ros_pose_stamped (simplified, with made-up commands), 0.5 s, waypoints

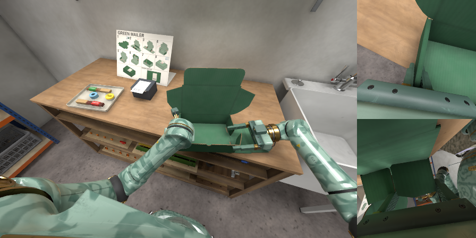R 487 -120 862, -22 92 -33, -97 -24 0, 86. L 452 105 827, 49 15 -86, 26 -97 -2, 13. Base. Head 17 50. Camera 169 22 1296, 62 19 -77, 29 -96 0
right_pose: {position: {x: 0.4871, y: -0.1204, z: 0.8624}, orientation: {x: -0.640, y: 0.505, z: 0.456, w: 0.356}}
right_gripper: {position: 0.0864}
left_pose: {position: {x: 0.4519, y: 0.1051, z: 0.8272}, orientation: {x: -0.956, y: -0.123, z: -0.263, w: 0.044}}
left_gripper: {position: 0.0127}
base: {forward: 0.0000, left: 0.0000, turn_left: 0.000}
head: {pan: 0.295, tilt: 0.872}

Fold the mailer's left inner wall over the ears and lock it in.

right_pose: {position: {x: 0.4866, y: -0.1203, z: 0.8578}, orientation: {x: -0.637, y: 0.512, z: 0.460, w: 0.347}}
right_gripper: {position: 0.0863}
left_pose: {position: {x: 0.4543, y: 0.1055, z: 0.8137}, orientation: {x: -0.953, y: -0.123, z: -0.271, w: 0.050}}
left_gripper: {position: 0.0124}
base: {forward: -0.0001, left: 0.0000, turn_left: 0.001}
